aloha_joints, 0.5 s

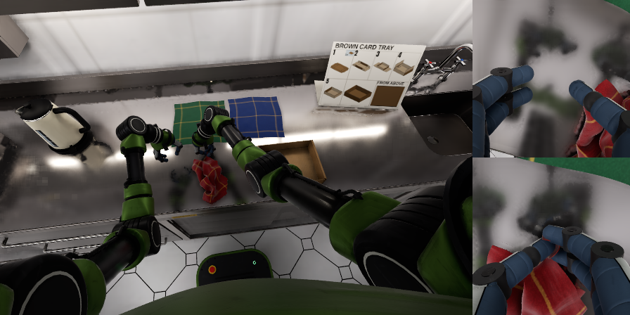R joints -21 37 41 41 -77 87, 610 55 18, 0 -1 -100, 24 -97 1, 0, tips 0 -5 145, 12 1 146, -12 5 147. L joints 6 16 85 39 -90 106, 586 202 77, 0 0 -100, 31 -95 0, 34, tips 0 26 146, 12 -25 147, -12 -25 146. Torso joints 785. Base. Camera 100 -8 873, 48 -7 -88, -15 -99 0
[0.099, 0.278, 1.475, 0.680, -1.572, 1.851, 0.27, 0.000, 0.026, 0.146, 0.012, -0.025, 0.147, -0.012, -0.025, 0.146, -0.365, 0.646, 0.716, 0.708, -1.336, 1.527, 0.00, 0.000, -0.005, 0.145, 0.012, 0.001, 0.146, -0.012, 0.005, 0.147, 0.785, 0.000, 0.000, 0.000]

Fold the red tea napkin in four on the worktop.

[0.072, 0.272, 1.484, 0.674, -1.551, 1.884, 0.27, 0.000, 0.026, 0.146, 0.012, -0.025, 0.147, -0.012, -0.025, 0.146, -0.351, 0.596, 0.867, 0.702, -1.416, 1.587, 0.00, 0.000, 0.025, 0.125, 0.012, -0.021, 0.133, -0.012, -0.022, 0.132, 0.785, 0.000, 0.000, 0.000]
